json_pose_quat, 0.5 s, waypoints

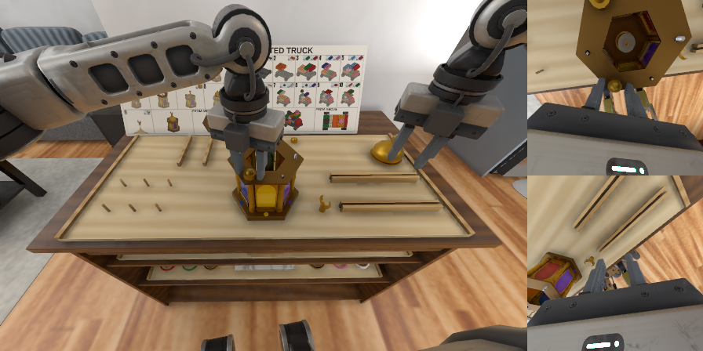R 351 -324 191, 1 0 -100, -61 -79 -1, 36. L 388 -28 168, 0 0 -100, -50 -87 0, 36. Base. Head -9 46. Camera 119 -13 427, 69 -11 -72, -16 -99 0
{"right": {"position": [0.351, -0.324, 0.191], "rotation": [0.004, -0.947, 0.322, -0.006], "gripper": 0.036}, "left": {"position": [0.388, -0.028, 0.168], "rotation": [0.000, -0.966, 0.257, 0.000], "gripper": 0.036}, "base": [0.000, 0.000, 0.000], "head": [-0.158, 0.800]}

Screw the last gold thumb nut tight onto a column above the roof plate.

{"right": {"position": [0.444, -0.291, 0.152], "rotation": [0.015, -0.973, 0.225, -0.050]}, "left": {"position": [0.379, 0.046, 0.211], "rotation": [0.001, -0.992, 0.124, -0.002]}}
